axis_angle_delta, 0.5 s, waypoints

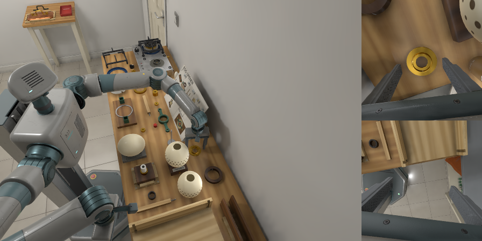R 409 -429 324, 0 0 -100, 0 -100 0, 128. L 713 118 38, 0 0 -100, -100 -10 0, 92. Base. Camera 619 -641 1166, 0 65 -76, 100 2 2

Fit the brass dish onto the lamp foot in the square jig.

right position: 0.0 0.0 0.0; rotation: -0.67 -0.74 -0.03 0.1
left position: 0.1 -0.1 -2.4
base: 0.0 0.0 0.0
